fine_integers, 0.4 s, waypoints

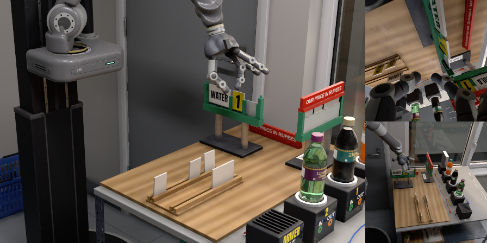R 495 345 268, 36 5 -93, 30 94 17, 21, tips 0 -23 176, 30 124 157, 0 21 179, -30 124 157. Base. Camera 1774 -1085 865, -68 64 -36, 68 73 1
49502,34514,26796,4746,27374,1636,2073,0,-2309,17602,3035,12437,15699,0,2094,17862,-3034,12442,15710,0,0,0

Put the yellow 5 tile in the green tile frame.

52855,26380,23941,11945,25201,426,2099,0,-2309,17597,3034,12445,15689,0,2102,17856,-3034,12461,15685,-2,1,1
